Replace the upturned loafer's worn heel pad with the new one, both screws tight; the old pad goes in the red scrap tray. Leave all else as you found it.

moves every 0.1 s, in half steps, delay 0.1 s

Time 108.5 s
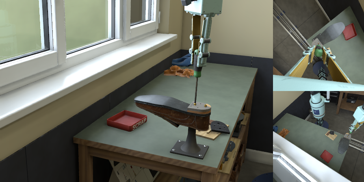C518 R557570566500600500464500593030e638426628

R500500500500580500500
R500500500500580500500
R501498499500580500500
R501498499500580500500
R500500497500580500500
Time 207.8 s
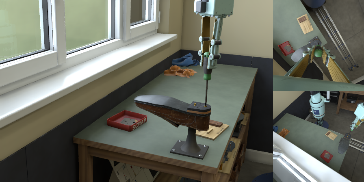C518 R565572562500600499528500404031e642424626

R500504503501582501500
R500504503501582501500
R500504503501582501500
R500504503501582501500
R501504504500584500500
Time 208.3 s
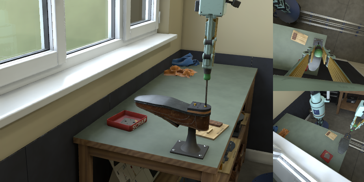C518 R565572563499600500462500408031e643424626

R501504501500584500500
R501504501501582501500
R501504501501582501500
R501504501500582500500
R501504501500582500500
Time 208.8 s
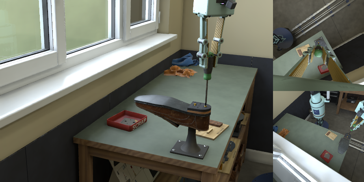C518 R566572563500600501406500466031e643424626

R503504500500582500500
R503504500500582500500
R503504500499584501500
R503504500500584500500
R501502499500578500500
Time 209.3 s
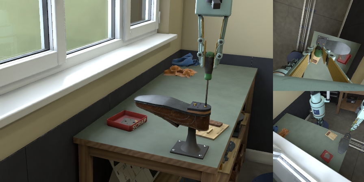C518 R566572563500600501406500533031e643424626

R500496500500548500500
R500490500500512500500
R500490500501468501500
R500494500501436501500
R497500500500422500500
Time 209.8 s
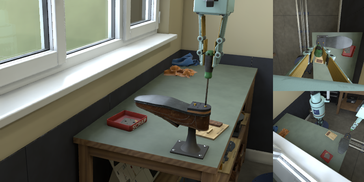C518 R567570563500600501410500545031e643423627

R496500501500420500500
R497500500500420500500
R499498499500420500500
R499498499500420500500
R497500500500418500500
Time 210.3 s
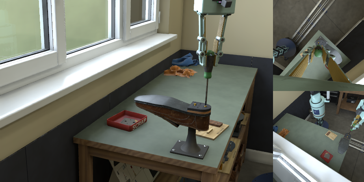C518 R566570563499600501404500472031e643423626

R497500500500418500500
R499500499500418500500
R500500497500420500500
R500500497500420500500
R499498499500420500500
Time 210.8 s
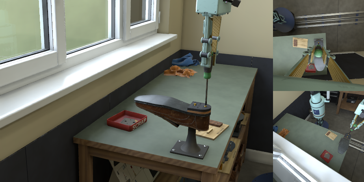C518 R566570563499600501456500410031e643423626

R499498499500418500500
R500500497500418500500
R501500499500420500500
R501500499500420500500
R501498499500418500500
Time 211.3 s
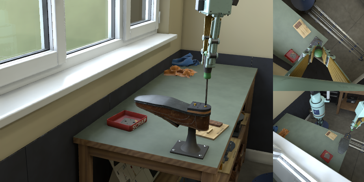C518 R566570562499600500522500403031e644423627

R501500499500418500500
R501500499501418499500
R501500499500418500500
R503500497500420500500
R503498500500420500500
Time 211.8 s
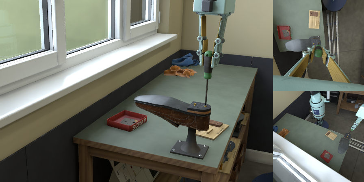C518 R566571562499600499584500445031e643423627

R503498500500418500500
R503500500500418500500
R503500500500418500500
R501500501500418500500
R501500501500418500500
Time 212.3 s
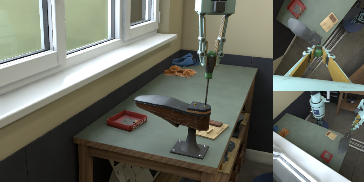C518 R567570562500600499598500517031e644423627

R501500501500420500500
R501500501501420499500
R501498501501418499500
R500500500500424500500
R500500500500452500500
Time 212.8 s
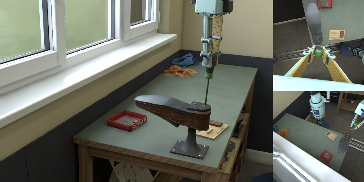C518 R567570562501600500560499580031e643423627

hold
hold
hold
hold
R501502499499498501500
R501508499
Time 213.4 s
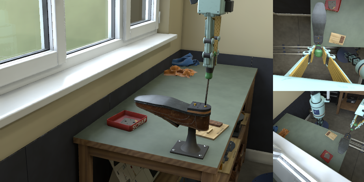C518 R567570562501600500548499588031e643424626

R501512499
hold
hold
hold
R500504500500534500500
R499504499500568500500
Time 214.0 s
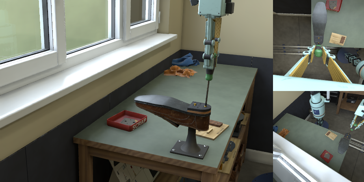C518 R567572562500600499547500588031e643424626

R499504499500582500500
R497504500499582499500
R497504500499582499500
R497504500500582500500
R499504499500582500500
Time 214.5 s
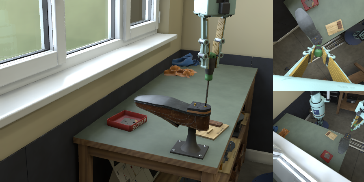C518 R567572562500600499593500538031e643424626

R499504499500582500500
R497504500499584499500
R497504500499584499500
R497504500500582500500
R499504501500582500500
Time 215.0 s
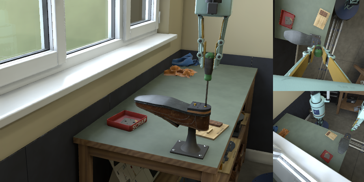C518 R566572562500600499590500457031e643424626

R499504501500582500500
R497504503499584501500
R497504503499584501500
R499504501500582500500
R499504501500582500500
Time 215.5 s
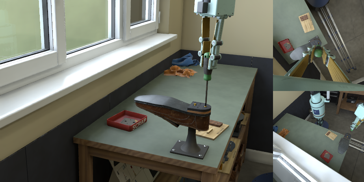C518 R565572562499600500536500407031e643424626

R500504503500582500500
R500504503499582501500
R500504503499584501500
R500504503500584500500
R500504503500582500500
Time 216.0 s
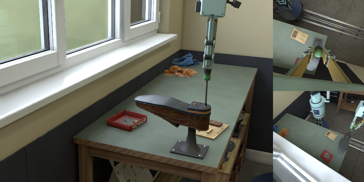C518 R566572563499600500469500405031e643424626

R500504503500582500500
R501504501500584500500
R501504501500584500500
R503504503500582500500
R503504503499582501500
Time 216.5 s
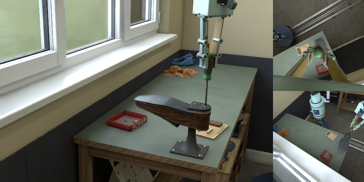C518 R566572563500600501412500453031e643424626

R503504500500582500500
R501504499500582500500
R501504499500582500500
R503504500500582500500
R501504499500578500500
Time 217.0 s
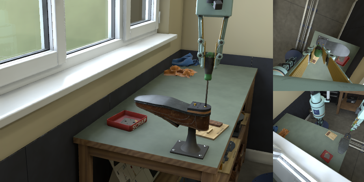C518 R567572563500600501403500526031e643424626

R501498499500550500500
R500490500500514500500
R499490501500470500500
R499494501500436500500
R497500500500420500500
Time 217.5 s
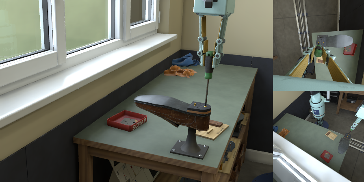C518 R567571563501600501414500551031e643424627

R497500500500418500500
R497500500500420500500
R497500500500420500500
R499498499500420500500
R499498499499418501500
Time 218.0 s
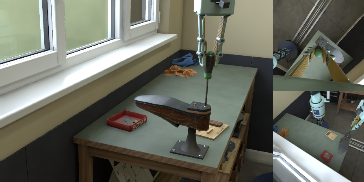C518 R566571563500600501402500479031e643424626

R497500500500418500500
R497500500500420500500
R497500497500420500500
R500500497500420500500
R500500497500418500500
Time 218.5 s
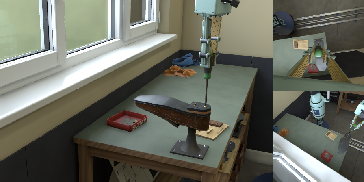C518 R565571563499600501443500418031e643424626

R499500499500418500500
R499498499500418500500
R500498497500420500500
R502500496500420500500
R502500496500418500500
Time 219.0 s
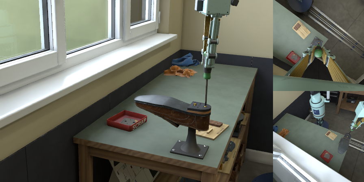C518 R565571562499600500523500403031e643424626

R501500499500418500500
R501500499500420500500
R501500499500420500500
R501500499500418500500
R503498500500418500500
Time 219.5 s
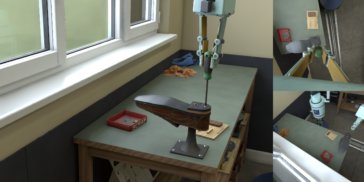C518 R566571562499600499579500439031e643424626

R503498500500418500500
R503500500500420500500
R503500500500420500500
R503500500500418500500
R503498500500418500500
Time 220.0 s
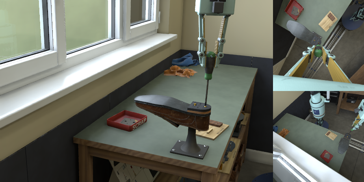C518 R566571562500600499600500510031e643423626

R501500501500420500500
R501500501500420500500
R501500501500418500500
R501498501500424500500
R501498501501452499500
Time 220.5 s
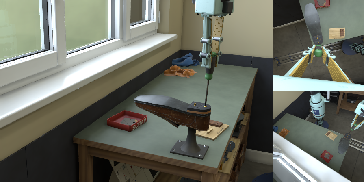C518 R567571562500600499566500576031e643423626

hold
R500502500500498500500
hold
R500500500
hold
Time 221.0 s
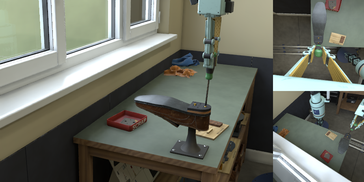C518 R567571562501600500548500588031e643424626

R500498500500498500500
R499500499
R499506499
R500512500
R500510500
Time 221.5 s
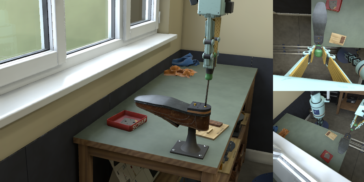C518 R567572562501600500547500588031e643424626

hold
hold
R500504500499534501500
R499504499499568501500
R499504499500582500500
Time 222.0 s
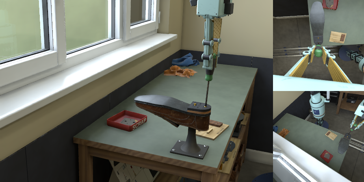C518 R567572562501600500561500579031e643424626

R497504497500582500500
R499504499500582500500
R497504500499582501500
R497504500499582501500
R497504500499582501500
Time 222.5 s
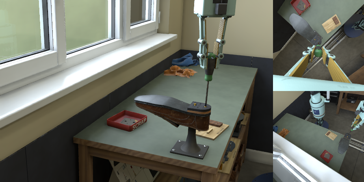C518 R566572561500600499599500516031e643424626

R497504500500582500500
R497504500500584500500
R497504500499582501500
R499504501499582501500
R499504501499582501500
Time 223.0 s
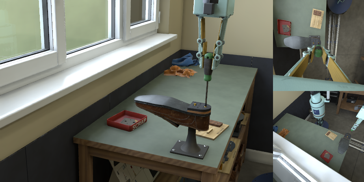C518 R566572561500600499583500444031e642424626

R497504503500582500500
R499504501500582500500
R499504501500584500500
R500504503499584501500
R500504503499582501500
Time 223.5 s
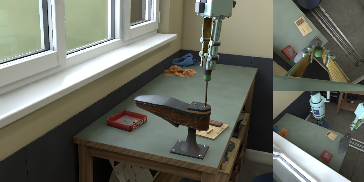C518 R565572562499600500521500402031e642424626

R500504503499582501500
R499504501500582500500
R500504503500582500500
R501504501500582500500
R503504503499584501500
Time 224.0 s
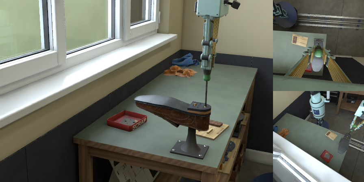C518 R565572563499600501449501414031e642425626

R501504501499584501500
R501504501499582501500
R501504501500582500500
R503504500499582501500
R503504500499582501500
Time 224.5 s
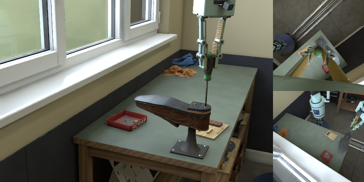C518 R566572563500600502404500473031e642424626

R503504500499582501500
R500504500500582500500
R501504499499582501500
R501502499499578501500
R501496499499550501500
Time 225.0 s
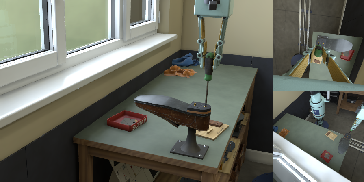C518 R567573563501600501411500546031e642424626

R500490500500512500500
R499490501500468500500
R497494500500436500500
R497500500500422500500
R497500500500420500500
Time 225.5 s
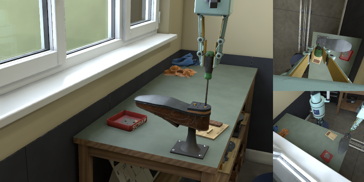C518 R566571563500600501405500531031e643424626

R497500500500420500500
R497498500500418500500
R497500500500418500500
R499500499500420500500
R499500499500420500500
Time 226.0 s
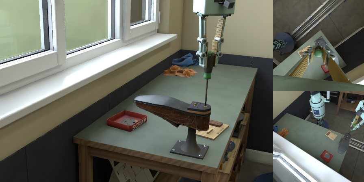C518 R566571563500600501410500457031e643424626

R499498499500420500500
R499498499500418500500
R499500499500418500500
R499500499500418500500
R499500499500420500500
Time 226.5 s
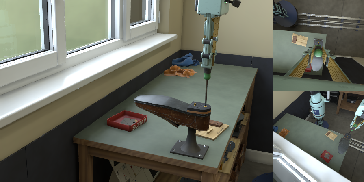C518 R565571563499600501464500407031e643424626

R500500497500420500500
R500500497500420500500
R501500499500418500500
R501500499500418500500
R501498499500418500500
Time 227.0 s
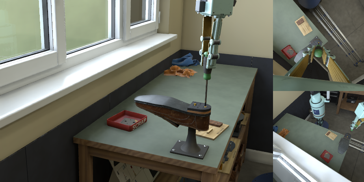C518 R565571562499600500537500407031e643424626

R503498497500420500500
R503500497500420500500
R501500499500418500500
R501500499500418500500
R501498499500418500500
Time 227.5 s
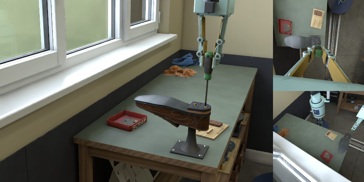C518 R566571562499600499591500459031e643424626

R503500500500420500500
R503500500500420500500
R503500500500418500500
R501498501500418500500
R501498501500420500500
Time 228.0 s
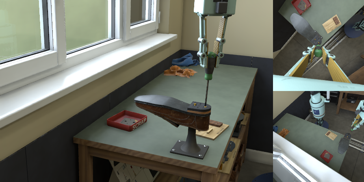C518 R567571561500600499595500533031e643424626

R501500501500420500500
R501500501500418500500
R503500503500424500500
R501500501500452500500
hold
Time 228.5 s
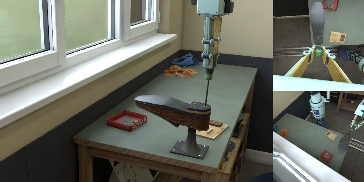C518 R567571562501600499550500586031e643424626

hold
hold
R501498501500500500500
R501500501
R501508501
R500516503
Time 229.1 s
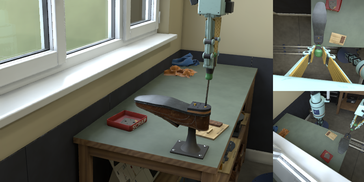C518 R567571562501600499548500588031e643423626

R499514501
R500506500500498500500
hold
hold
R500508500500516500500
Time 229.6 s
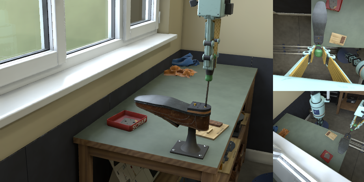C518 R567573562501600499547500588031e643424626

R500508500500532500500
R500508500500540500500
R500508500500540500500
R500508500501538499500
R499508499501538499500
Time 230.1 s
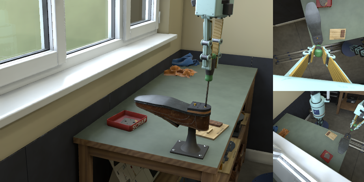C518 R567573562501600499571500571031e643424626

R500508500500538500500
R500508500500540500500
R500508500500540500500
R499508499501538499500
R500508500501538499500
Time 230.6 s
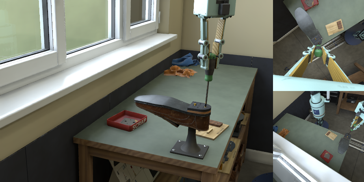C518 R567573562500600499591500542031e643424626

R500508500500540500500
R500506500500540500500
R500506500500538500500
R497506500501538499500
R499506501500538500500
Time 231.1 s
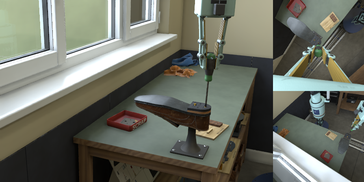C518 R567573562500600499600500508031e643424626

R499506501500540500500
R500506500500540500500
R499506499501538499500
R499506499501538499500
R500506500500540500500
